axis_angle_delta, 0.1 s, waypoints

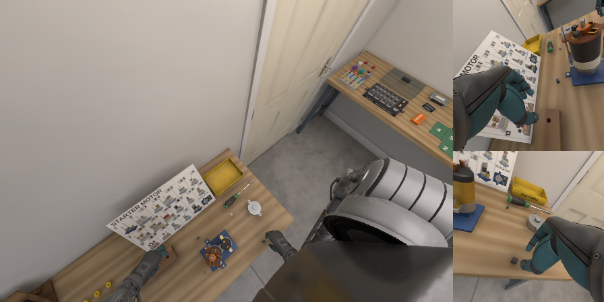R 26 -160 67, 7 12 -99, 87 -49 1, 11, tips 15 28 124, 15 65 125, 6 44 74, -10 40 66. L 341 210 173, 0 0 -100, -34 94 0, 38, tips 15 -20 124, 23 -73 125, 6 -73 125, -10 -40 66. Base. Camera 200 -46 1026, 28 -32 -90, -75 -66 0

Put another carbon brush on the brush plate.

right position: 0.6 1.0 -2.3; rotation: -0.28 -0.11 0.95 1.3; gripper: 1.1; thumb: 0.0 0.0 0.0; index: 0.0 0.1 0.0; middle: 0.0 0.0 -0.1; ring: 0.0 0.0 0.0
left position: 0.0 0.0 0.0; gripper: 3.9; thumb: 0.0 0.0 0.0; index: 0.0 -0.1 0.0; middle: 0.0 0.0 0.0; ring: 0.0 0.0 0.0
base: 0.0 0.0 0.0
